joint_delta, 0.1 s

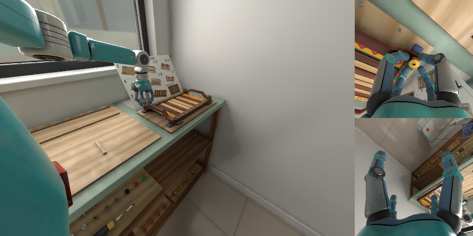R joints 93 30 -51 85 94 -113 -14, 444 -61 395, 0 0 -100, 0 100 0, 126, tips 0 -73 123, 72 0 123, 0 72 123, -72 0 123. L joints 37 65 -42 62 -103 78 167, 463 575 63, -1 0 -100, -98 20 1, 30, tips 0 22 123, 22 0 124, 0 -22 123, -21 0 123. Torso joints 535. Base. Head 42 32. Camera 143 60 331, 63 57 -53, 67 -74 0

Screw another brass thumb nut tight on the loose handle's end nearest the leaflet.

L500500500500501500497498t500497500i497500500m500502500r501500500 B500500500
